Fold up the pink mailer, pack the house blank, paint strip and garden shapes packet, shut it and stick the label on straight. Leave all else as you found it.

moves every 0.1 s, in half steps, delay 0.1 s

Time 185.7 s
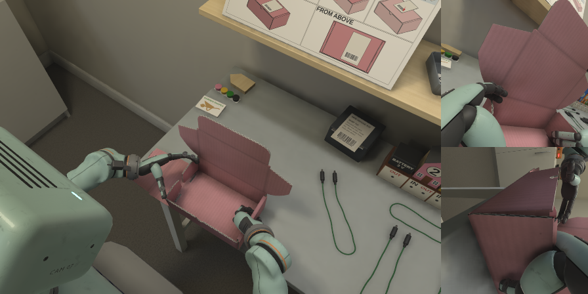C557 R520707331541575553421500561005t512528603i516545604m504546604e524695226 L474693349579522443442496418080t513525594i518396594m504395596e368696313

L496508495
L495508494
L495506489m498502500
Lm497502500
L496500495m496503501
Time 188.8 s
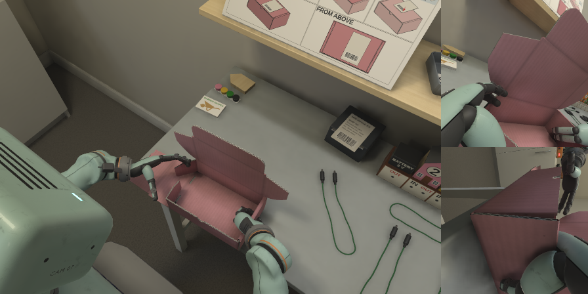C557 R520708331541575552421500562004t511529603i518545604m505546604e524695227 L464693350579522443442497418080t513525594i518396594m495398596e359693311

L467552492m501499500e488498467
L513546471m503498500
L547522456m504498500
L549506462m506498500
Rt503525489i499484492m499492496 L534498475m507499500
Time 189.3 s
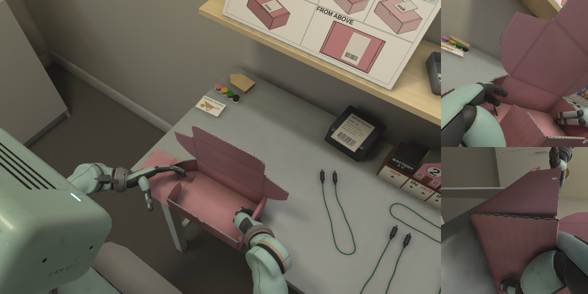C557 R520708330541575552421500562003t511529603i518544604m505546604e524696226 L468702344579521443442496418080t513525594i518396594m499396596e363695304

R506494505502502499500t501510497i500494498m499497499 L510494490
R512488513502504499500t500499500i500501500m500501500 L488490501
R510484510 L459488512e473486500
R501480502t500499500i500502500m501501500 L435488520503500500500t500498501i500500501m500503502e456478497
R495464494t500499500i500502500m501502500 L428492510521496502500t500495504i500506505m500506504e454474474
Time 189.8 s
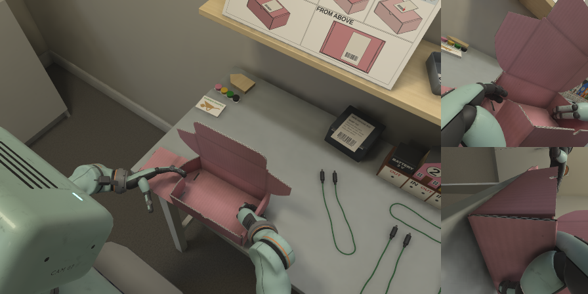C557 R522705332542575552422500563008t511526604i518546605m505548605e525695229 L462700345579522443442497418080t513525594i518396594m504396597e358693303

R492450489500500500500t500496500i500506500m501506500 L429500498542492504500t500496503i500509506e461476444
R493452488494494505500t501489500i500512500m500512500 L433506487552492507500i500506504m500506504e473478423
R496460491485488511500t502485500i500517500m499515500 L437512482555492507500t500498501i500504503
R498462494482484513500t502483501i500520501m498517501 L441518481555490507500m500503502
R500462493481484514500t501483501i500520501m499519501e554464533 L445524479555490507500t500498501i500502501
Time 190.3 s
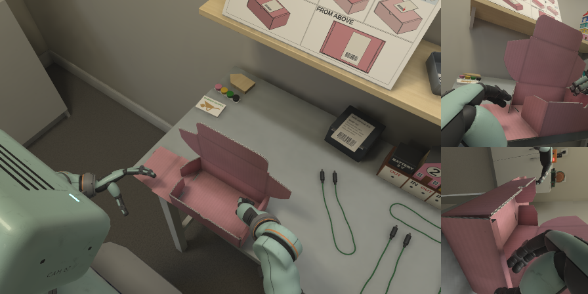C557 R521694330534581548418501557039t512512604i518564605m505564605e535689234 L444703343581549467448532420080t513520598i518404601m504403602e351686282

R498462494481490514500t500489500m499514500 L450528475555492507500t500497501m500501500
R498466497482496513500 L456534473555492507500t500496501i500504501m500503500e523478419
R498466497481500511500 L467542475555492507500t500501500i500499500m500500499e520480439
R494470499479500513500 L476550481556492509500t500500501i500501500m500501500e521488455
R459492518481500514500 L488556487556490509500t500494503i500504502m500502501e530500470
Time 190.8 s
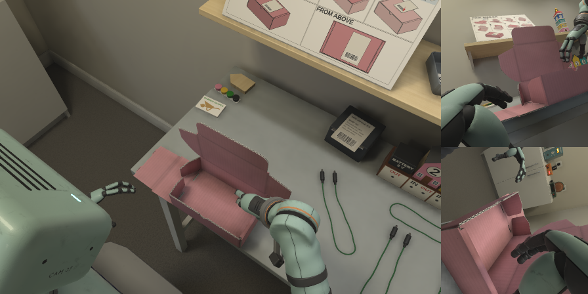C557 R520685329521592533415500553063t512501604i518577606m504578605e547679244 L433715338578562504451565442080t513518599i518405601m504405602e358681262

R419518535481500514500 L499556496555490507500t500499500i500499499m500499500e535510484
R422550532478500514500 L505554506555492507500i500498499e540520498
R450578519478500514500 L508548511553492508500t500502499e551526502
R479588508481500514500 L506528505535494507500m500499500
R496582501481500514500 L503508500
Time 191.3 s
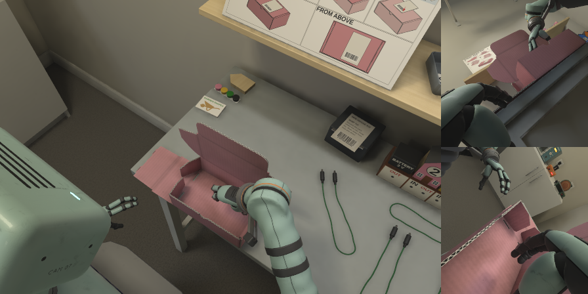C557 R504701335508599513415500553064t512501604i518577606m504578605e539683254 L434728340573557538451582472080t513516600i518405601m504404602e370686260

R500560497487500509500
R499540498
R499520498
R500512497
hold
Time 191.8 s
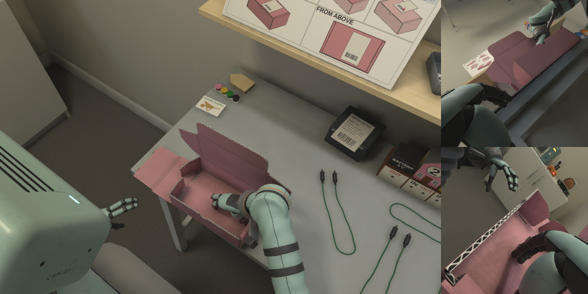C557 R504710334503600508415498553063t511501604i517577606m504578605e537685253 L434728340573557539450582473080t513516600i518405601m504404602e370686260

Rt502500500i501501499
hold
Rt502500501i502501500
hold
Rt503500501i502501500 L500496503
Ri502502500
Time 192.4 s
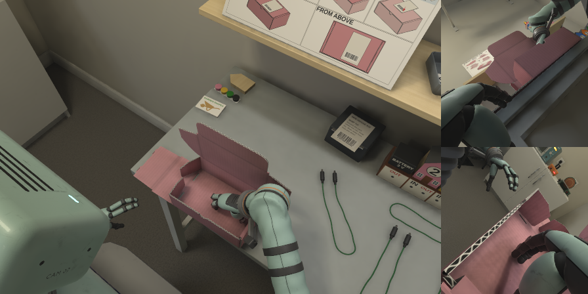C557 R504710335504600508415499553063t512501605i517577605m504578605e537685253 L434728340572557538450582472080t513516600i518405601m504404602e369686260

hold
hold
R502498499e494504499
R498486497
R476484495
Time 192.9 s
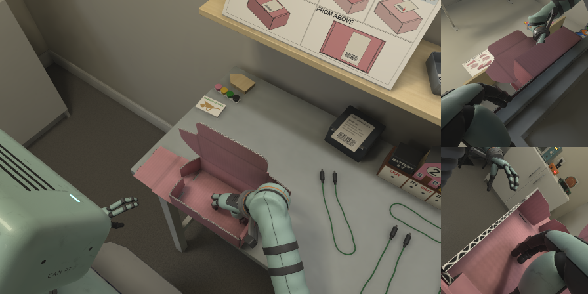C557 R504709334504600507415500553064t514501605i519578605m504578605e537686253 L434728340572557538450582472080t513516600i518405601m504404602e369686260

R454488491502498499500t499500499i499500500
R442492488502496499500i499499500
R445494489
R462496486500498500500t499500500
R477498479
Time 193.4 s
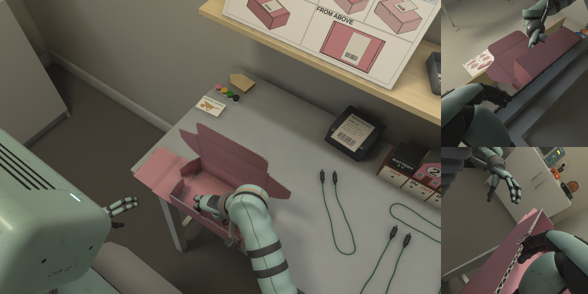C557 R492708332505600508414500551064t513501604i518578605m504578605e534687254 L434728340572557538450582472080t513516600i518405601m504404602e369686260

R486498478e492510486
R487498479
R502498493
R523496508
R560496518500504500500
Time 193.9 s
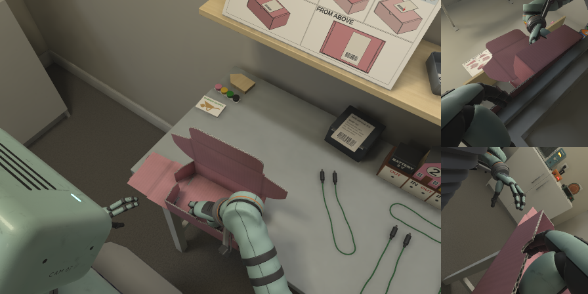C557 R492708329504600508414500551064t513501604i518578605m504578605e534688252 L434728340572557538450582472080t513516600i518405601m504404602e369686260

R585500522500508500500
R559512514
R520524503e490508493
R500516500
hold
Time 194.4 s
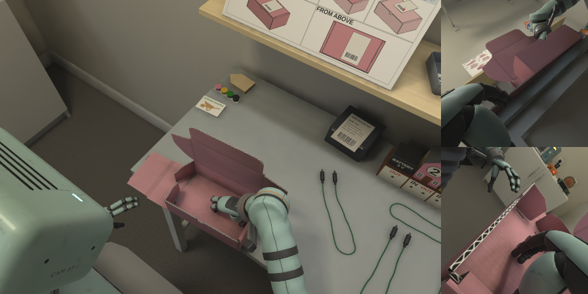C557 R504710333504600508416499554064t512501604i518577605m504578605e537686251 L434728340572557538450582472080t513516600i518405601m504404602e369686260

R499510498
hold
L499494498497502500500t500503498i500496498m500497498
Rt501501501i501501501 L493468488476506495500t501509495i500491494m500491494
Rt502501501 L489440481456508490500t501509495
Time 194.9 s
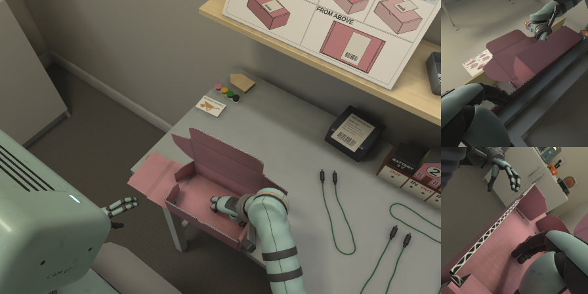C557 R504710332504600508416499554064t512500604i517577605m504578605e537686251 L433725339574559533450580467080t513519598i518402599m504401600e366684260

L501432492446510487500t499506496
Rt502501500 L520436510445512486500t499502497e414482565
Rt501503500i501499500m500498500 L535446524445512486500t499501499e420494598
Rt501510500i500494500m500496500 L542458531445510486500e437500618
Rt502518500i500489500m500494500 L546468533445510486500e454502630
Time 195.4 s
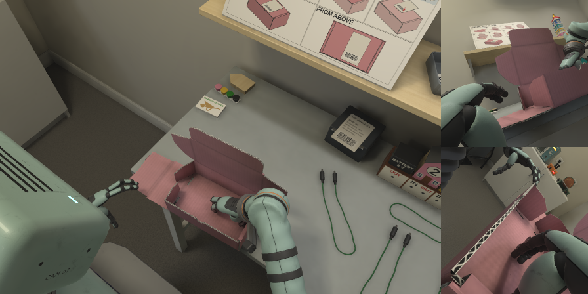C557 R504710332504600508416499554063t512501605i517577605m504576605e537686251 L439710341583556493454560434080t512526594i518396595m504395596e344680280

Rt501515500i500491500m500496500 L551472532445512486500
Rt502510500i500494500m500499500 L552476531445512486500
R502512499t502505500i501496500m500502500 L552480531443510487500
Rt501501500i501499500m500503500 L556484529445510489500
Rt501499500m500503500 L557488523449510488500
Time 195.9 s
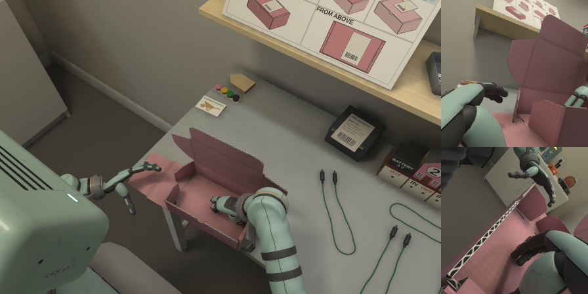C557 R503710333504600508416500554054t512507605i517574605m504574605e537686251 L452705348586535463452529417080t512526594i518396595m504395596e341680309

Rt501498500i500501500 L560496501470506492500
Rt501497500 L566504474
Ri500502500m500501500 L566502462500500500500
Rt501496500 L558500465
Rm500501500 L536498478
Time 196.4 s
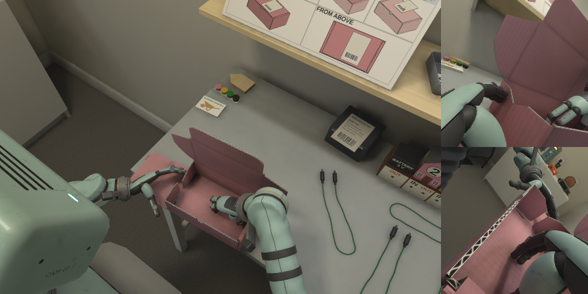C557 R503710333504600508416500554056t512507604i517574605m504576605e537686251 L471705343586523454450515414080t512526594i518396595m504395596e353686323

L510496493
Ri500502500 L488492507
L473482517498500501500
R502514499 L474450519488502507500
R502518499 L485426513478502511500
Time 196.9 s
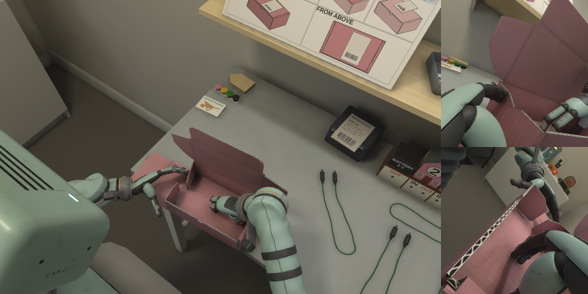C557 R503710333504600508416500554056t512506604i517574605m504577605e537686251 L468699345585523453450511414080t512526594i518396595m504395596e349680331

L512438506484500509500
Rt501496500 L540462500
L558482495
L559496492
L540498500
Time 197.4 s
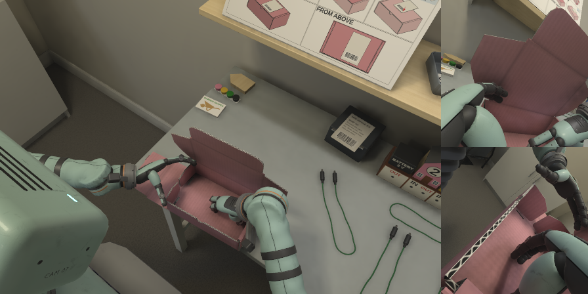C557 R503710333504600508416500554057t512506604i517574605m504577605e537686251 L477691345584523452450503414080t512526594i518396595m504395596e357671351

L521496512
L511496512
L507496510
hold
L500498500m501498499
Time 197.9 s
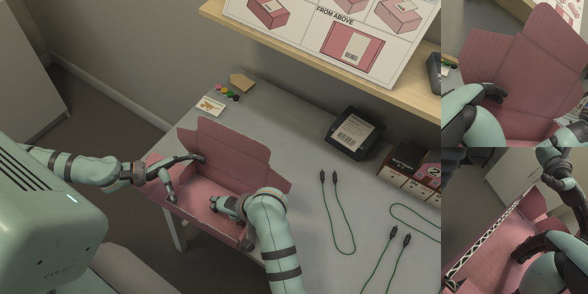C557 R503710333504600508416499554057t512506604i517574605m504577605e537686251 L480690348584523452450503414080t512526594i518396595m503397597e360671353

R503516498 L476494490
R503512498 L454492484
L465492486
L488496494
hold
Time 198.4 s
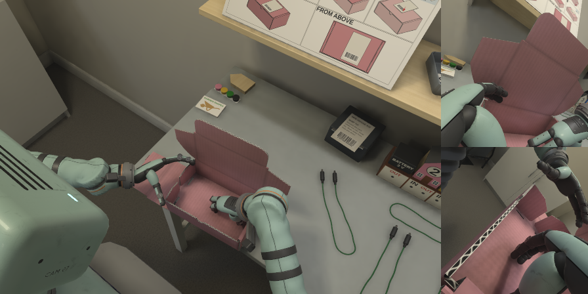C557 R503710333504600508416500554057t512506604i518574605m504577605e537686251 L473689345584523452450503414080t512526594i518396595m504395596e353669349

hold
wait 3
L502498496
hold
hold
hold
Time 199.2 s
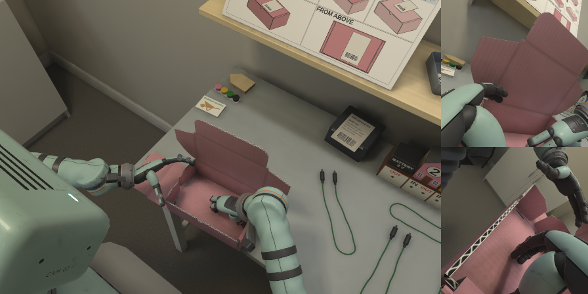C557 R503710333504600508416500554057t512506604i518574605m504577605e537686251 L473689345584523452450503414080t512526594i518396595m504395596e353669349

L459512515505512496500
L422530529510524493500
L436558524514530492500e476556403
L475576510513532491500e528568440
L518554497508532494500e552552487
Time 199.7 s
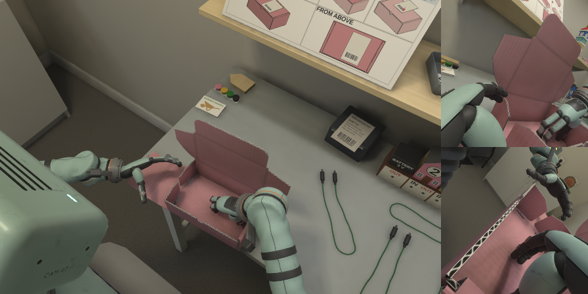C557 R503710333504600508416500554058t512505604i517574605m504577605e537686251 L461701349574522436433514427080t512526594i518396595m504395596e349679332

R503512498 L542522486504528499500e556530519
L556506481501516502500e550520528
L557500480m499501500e541516522
L539496486e526508516
hold
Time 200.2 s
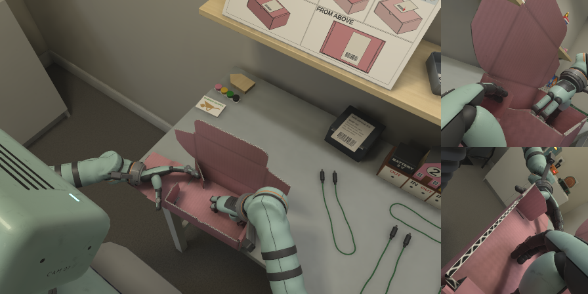C557 R503710333504600508416500554058t513505604i518574605m504577605e537686251 L473704345565523428424515437080t512526594i518396595m503396596e361685337

L481496501500490500500
L455496506500476500500
L440492502500464500500m500499500
L433488497504460499500t500497502i500503502m500502502
L427492489524468502500t500495503i500505503m500504503
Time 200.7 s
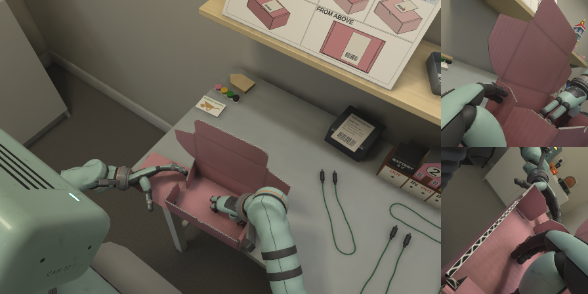C557 R503710333504600508416500554058t512505604i517574605m504577605e537686251 L462703346580524446441516421080t512525595i518397595m503396596e348683322

L423498482546478509500i500505503m500505503
L423506477554484513500i500504503m500505503
L428512473555486511500t500498501i500503502m500505503
L433518470555486511500t500498501i500503502m500504503e507492351
L439526468557484513500t500498502i500503502e531492349
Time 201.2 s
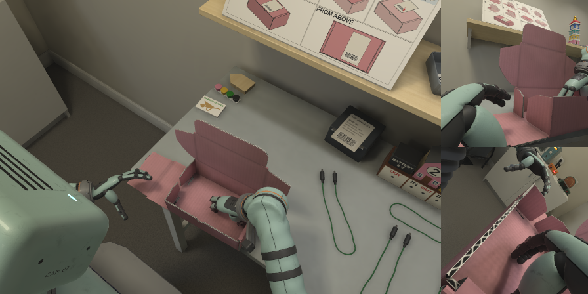C557 R503710333504600508416500554058t512505604i517574605m504577605e537686251 L441706341583551478451548427080t512520598i518403599m503403601e341679288

L451536467557484513500t500497502e559498353
L462546468555486511500m500501500e577502375
L478556477555486511500t500488503i500508502m500505501e577504412
L492564486557484513500t500499500i500501500m501500500e584514439
L506562498555486514500t500493502i500505502m500503501e589524462
